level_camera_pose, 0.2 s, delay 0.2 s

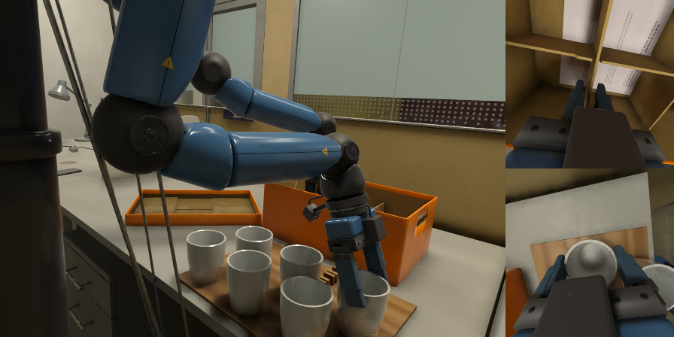R 204 293 473, 27 93 -25, -68 0 -74, 81. L 186 286 850, 0 100 0, 74 0 -68, 22. Base. Camera 387, 1 21 98, 100 -5 0
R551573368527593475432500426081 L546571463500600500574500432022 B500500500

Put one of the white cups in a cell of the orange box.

R551568368527593475432500426071 L546566463
